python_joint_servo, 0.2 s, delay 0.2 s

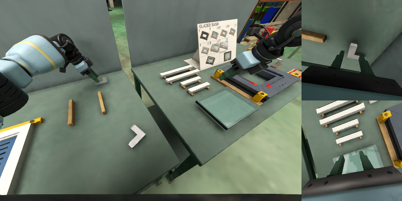R joints 127 61 -78 102 -92 83 20, 580 -327 163, 40 15 -91, 36 -93 1, 46. L joints 123 27 -92 31 -71 81 120, 723 326 55, 16 -30 -94, 89 46 0, 46. Torso joints 354. Base. Head 0 47. Camera 212 0 404, 68 0 -73, 0 -100 0
right.servo_j([2.214, 1.068, -1.360, 1.772, -1.614, 1.448, 0.348])
right.gripper.move(0.046)
left.servo_j([2.144, 0.480, -1.612, 0.545, -1.235, 1.406, 2.093])
left.gripper.move(0.046)
torso.move(0.354)
base.move(0.000, 0.000, 0.000)
head.move(-0.001, 0.820)

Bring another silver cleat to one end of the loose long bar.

left.servo_j([2.085, 0.477, -1.609, 0.538, -1.237, 1.353, 2.072])
